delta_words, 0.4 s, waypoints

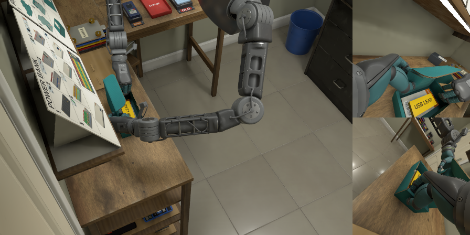R -229 1266 1097, -25 96 -12, 41 0 -91, 4, tips 17 38 123, 24 56 124, 7 56 123, -10 43 56. L -224 1195 915, -15 58 80, 98 -4 21, 11, tips 14 -36 122, 21 -62 124, 4 -63 124, -13 -62 122. Base. Camera 2110, 0 80 60, 100 0 0

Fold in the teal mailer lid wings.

R right 1 down 7 away 1 tipaway 0 close 4t504527488i498489495m498489495r500500500 L left 2 down 1 away 1 ccw 3 close 11t502491498i499506499m500504500r500503500 B500500500
